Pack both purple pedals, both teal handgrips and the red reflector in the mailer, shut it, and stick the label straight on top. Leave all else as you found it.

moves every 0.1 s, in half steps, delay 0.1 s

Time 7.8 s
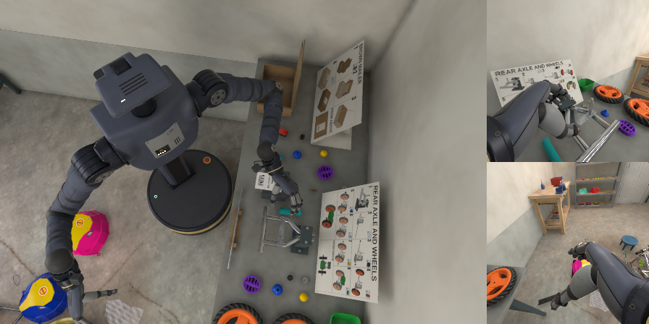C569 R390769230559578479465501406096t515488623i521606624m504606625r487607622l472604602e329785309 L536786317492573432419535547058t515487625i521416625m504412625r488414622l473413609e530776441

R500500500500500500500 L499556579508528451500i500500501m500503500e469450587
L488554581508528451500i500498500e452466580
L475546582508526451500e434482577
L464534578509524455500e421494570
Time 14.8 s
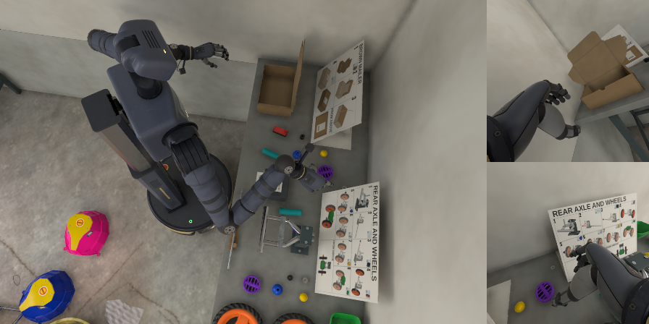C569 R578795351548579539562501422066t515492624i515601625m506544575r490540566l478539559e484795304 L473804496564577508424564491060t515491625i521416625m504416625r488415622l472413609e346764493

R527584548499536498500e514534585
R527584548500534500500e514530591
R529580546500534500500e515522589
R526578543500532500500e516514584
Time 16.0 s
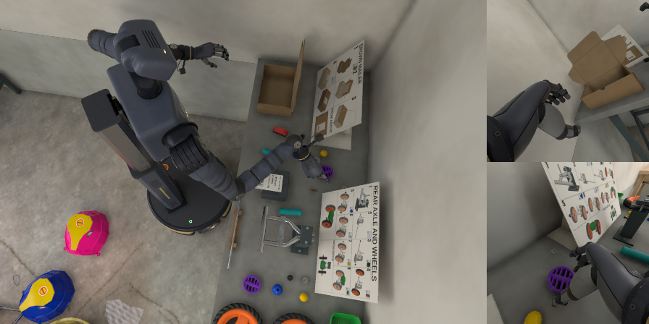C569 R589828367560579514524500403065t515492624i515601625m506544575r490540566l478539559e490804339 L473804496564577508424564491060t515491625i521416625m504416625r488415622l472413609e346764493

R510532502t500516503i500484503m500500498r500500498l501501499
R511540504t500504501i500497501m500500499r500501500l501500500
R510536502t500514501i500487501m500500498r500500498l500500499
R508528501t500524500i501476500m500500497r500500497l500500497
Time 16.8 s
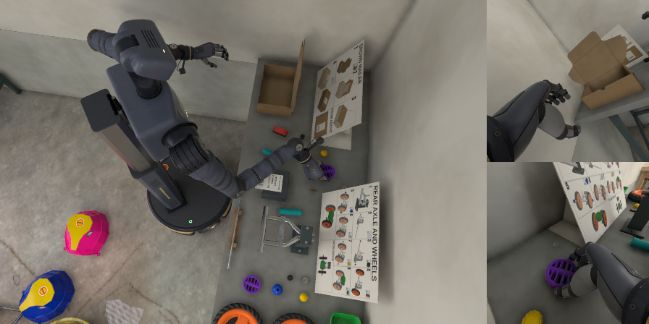C569 R592838368560579515524500403042t516508626i515586627m506544572r490540564l479539558e491804341 L473804496564576508424564491060t515491625i521416625m504416625r488415622l472413609e346764493

R500502500500500500500t500513499i501487499m500500497r500500497
Rt499509499i500492499m500500497r500500497
Rt499512497i500487497m500500497r500500497l500501498
R502502499t499519495i501482495l500501498
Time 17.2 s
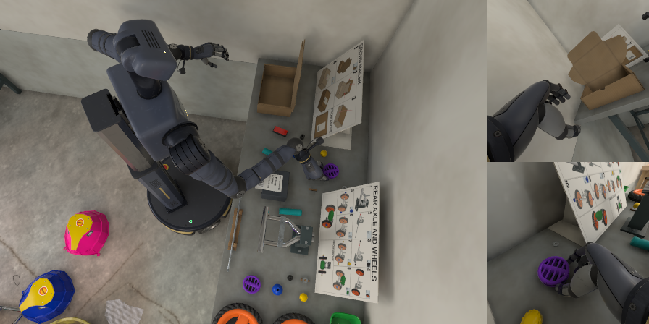C569 R592839369560579515524500403030t516516626i516577627m506544569r490541561l479540555e490804341 L473804496564577508424564491060t515491625i521416625m504416625r488415622l472413609e346764493

Rt500517496i501484496m500500497r500501497l500501498
R500500497t499492500i499510501m500500506r500499505l500499505
Rm500499507
Rt499487502m500500506
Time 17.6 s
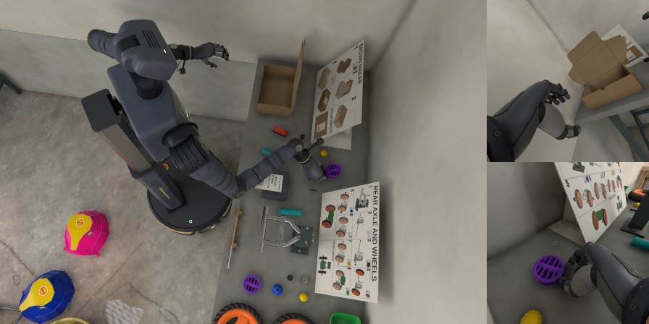C569 R592839368560579515524500403016t516525623i516569624m506543569r491540561l478540556e490804341 L473804496564577508424564491060t515491625i521416625m504416625r488415622l472413609e346764493

R500500503t499494501i499505501m500500503r499501503l500499502
Ri500503501r500500502
Ri500501500r500500502
R500500500
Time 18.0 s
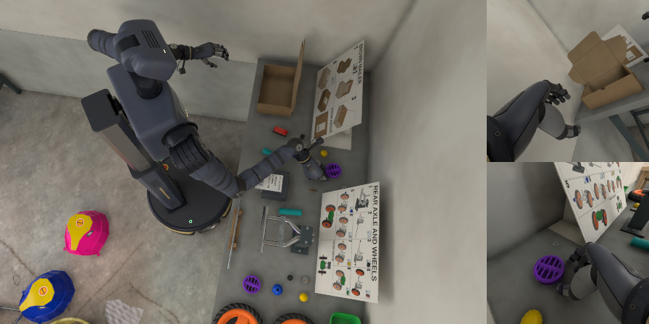C569 R592839368560579514524500403029t515516624i515577626m506543574r490540565l478539559e490804342 L473804496564577508424564491060t515491625i521416625m504416625r488415622l472413609e346764493

R502498499t500491500i500509499
R503496500500500503500t500480500i500516500
R504492502498500504500t500476499i500518500
R507492502500500506500t500487499i500511500
R510492502500500506500t500497500
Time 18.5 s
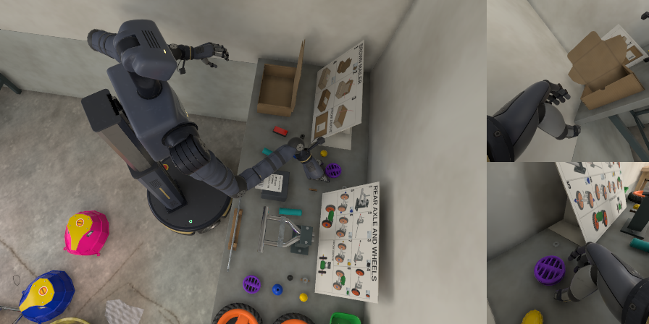C569 R593838369558580514524500403055t515499625i515593626m506543574r490540566l478539559e491804342 L473804496564577508424564491060t515491625i521416625m504416625r488415622l472413609e346764493

R513494502498500507500t500502500
R518498503
R522498505498500504500t500501500
R525504505
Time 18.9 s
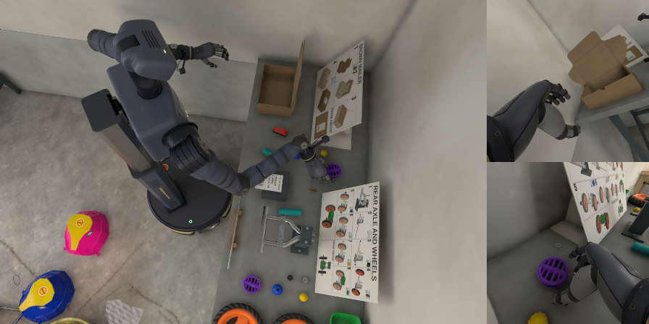C569 R595837369555583514524500403060t515496624i515597625m506543574r490540566l478539559e495802344 L473804496564577508424564491060t515491625i521416625m504416625r488415622l472413609e346764493

R528506505500500503500
R525508505
R521508506
R512504505
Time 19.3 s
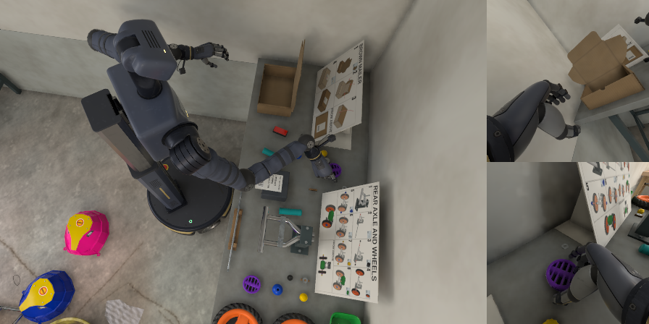C569 R601838370553584513524500403059t515496624i515597625m506543574r490540566l478539559e500799348 L473804496564577508424564491060t515491625i521416625m504416625r488415622l472413609e346764493

R504502502
hold
hold
Rt500506500i500495500
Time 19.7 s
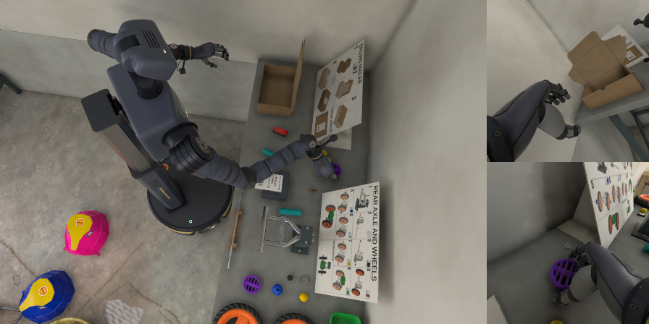C569 R603839371553584513524500403059t515496624i515597625m506543574r490540566l478539559e501799349 L473804496564577508424564491060t515491625i521416625m504416625r488415622l472413609e346764493

Rt500513500i500488500
Ri500489500
Rt499502500i500499500
Rt499506500i500495500m500500499r500500499
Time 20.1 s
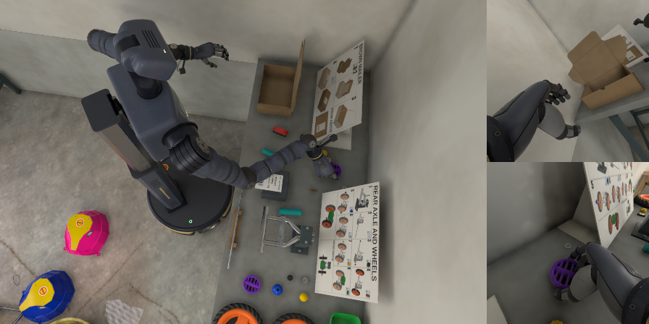C569 R603839371553584513524500403045t516505624i515587626m506543574r490540566l478539559e501799349 L473804496564577508424564491060t515491625i521416625m504416625r488415622l472413609e346764493

Rt500510500i501490500m500500497r500500497l501501497
Rt500512500i501489500
Rt500512500i501489500m500500497r500500497
Rt499512499i500490499m500500497r500500497l501501498
